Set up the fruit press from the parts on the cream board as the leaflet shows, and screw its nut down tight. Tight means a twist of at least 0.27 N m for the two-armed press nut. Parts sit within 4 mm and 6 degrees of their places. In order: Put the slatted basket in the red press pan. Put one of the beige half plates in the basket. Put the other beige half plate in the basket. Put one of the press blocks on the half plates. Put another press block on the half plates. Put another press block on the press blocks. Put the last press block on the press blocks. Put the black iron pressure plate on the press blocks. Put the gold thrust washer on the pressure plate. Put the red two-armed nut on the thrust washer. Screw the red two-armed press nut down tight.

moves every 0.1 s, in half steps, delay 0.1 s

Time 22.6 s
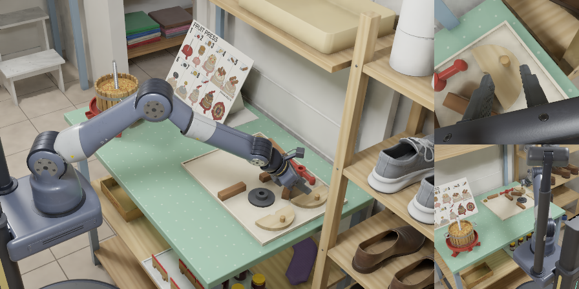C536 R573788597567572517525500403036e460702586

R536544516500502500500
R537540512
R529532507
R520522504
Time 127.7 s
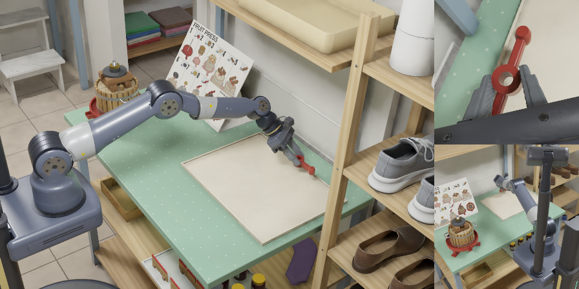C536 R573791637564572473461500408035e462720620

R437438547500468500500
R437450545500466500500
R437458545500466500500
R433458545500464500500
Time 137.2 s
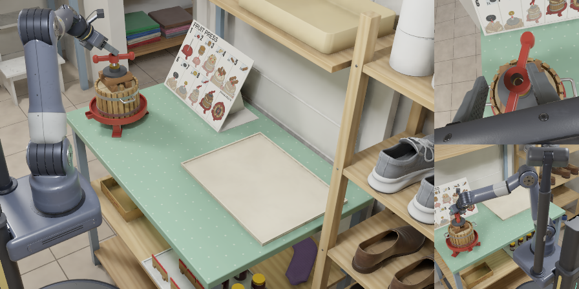C536 R410735721551573545567499426052e382663614

R502500538495472506460
R501502530496476504460
R500504520496484502466
R499502508498492502500
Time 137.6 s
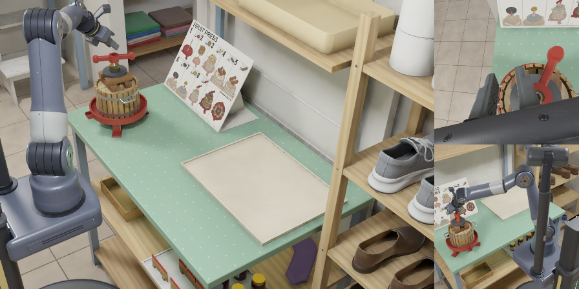C536 R410736729540576551580499439020e384665617

hold
hold
hold
R520510504
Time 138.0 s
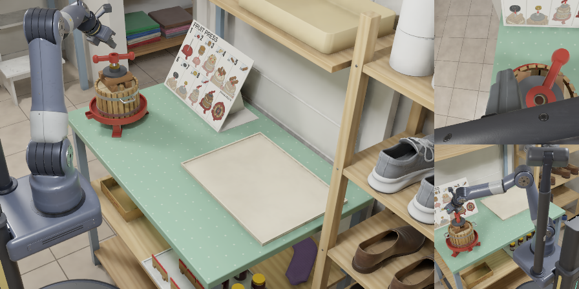C536 R410736729538577551581499441000e384665618

R540520506
R560522482
R568514449
R547504421
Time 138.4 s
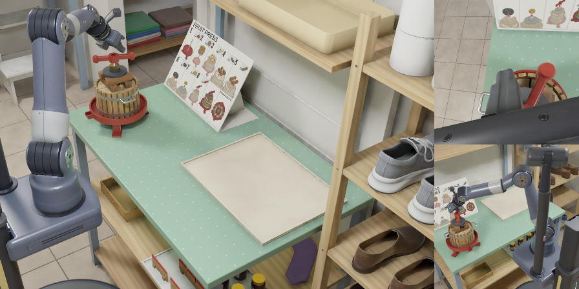C536 R419740727538577551581499441000e387665619

R512498407
R471498412
R437502435
R413508470
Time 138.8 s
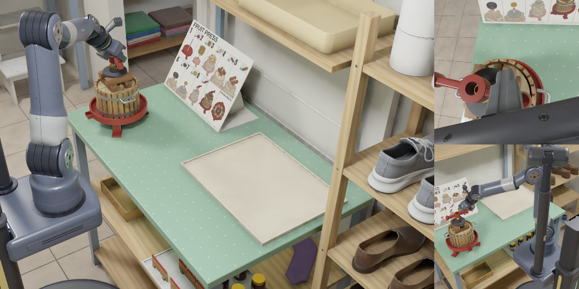C536 R419740710538577552581500441000e386661604

R409510508
R426512550
R453510579
R494506590
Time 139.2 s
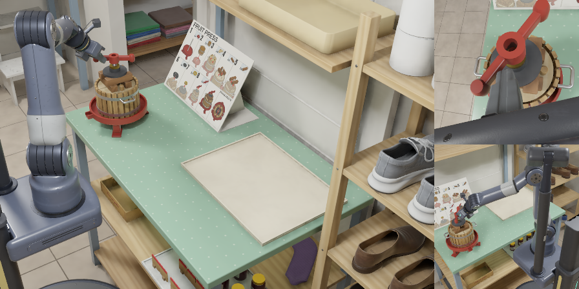C536 R402742714539577551580499441000e382661605

R533502584
R570498556
R592494522
R593490480
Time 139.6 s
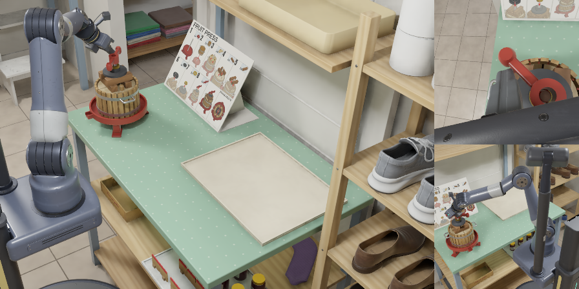C536 R411743730538577551581499441000e384666621

R576488446
R541490418
R502494406
R461498417
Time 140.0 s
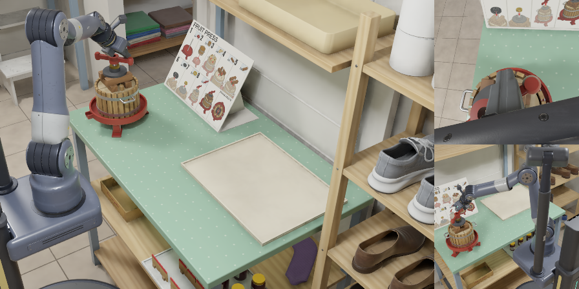C536 R423741717538577551581500441000e388663612

R430504438
R414508481
R411510519
R432512557
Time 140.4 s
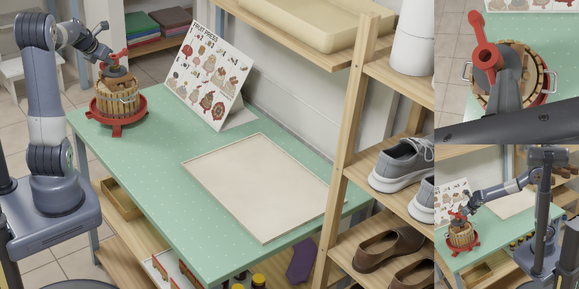C536 R408742708539577551581499441000e384660601

R461510582
R505506589
R544502579
R575496548
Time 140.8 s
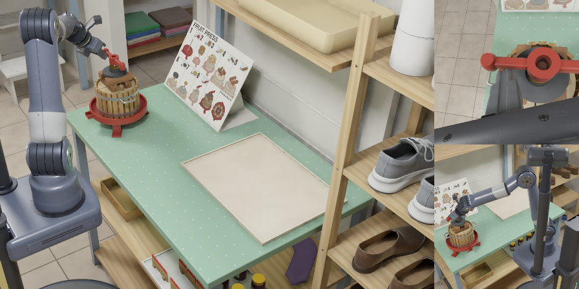C536 R403744725539577551580499441000e382664616

R593492514
R588490471
R569488441
R533492413
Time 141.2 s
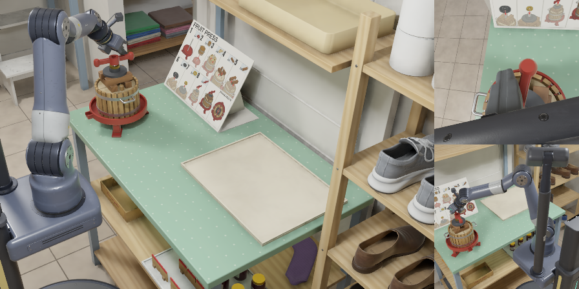C536 R421743726538577551581499441000e387666619

R494494405
R452500420
R423504449
R411510488
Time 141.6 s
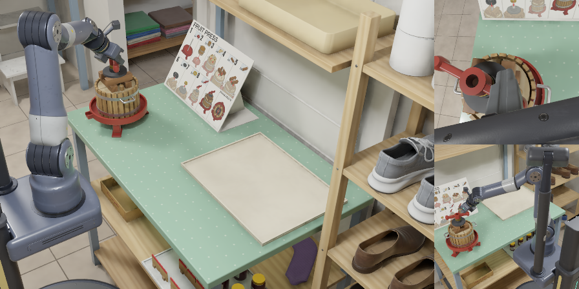C536 R417742708538577552581500441000e385661603

R413512527
R437510564
R471508585
R515504588
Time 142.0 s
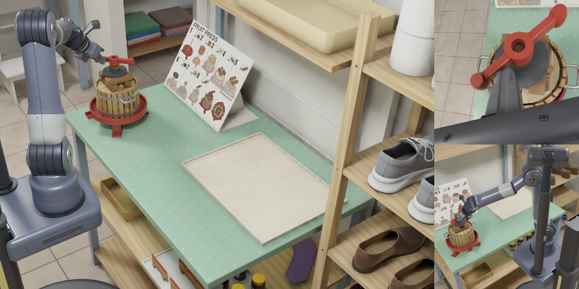C536 R401745717539577551580499441000e382662608

R552500574
R580496541
R592492504
R585490461
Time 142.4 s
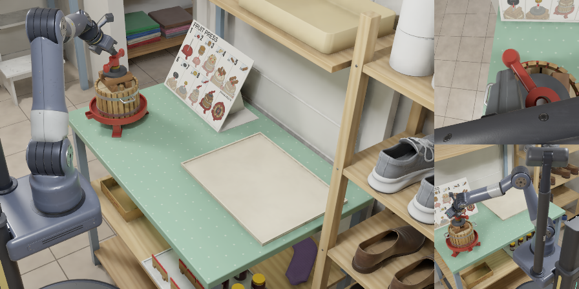C536 R413745730538577551581499441000e385666622

R566488433
R524492412
R484496410
R445502428
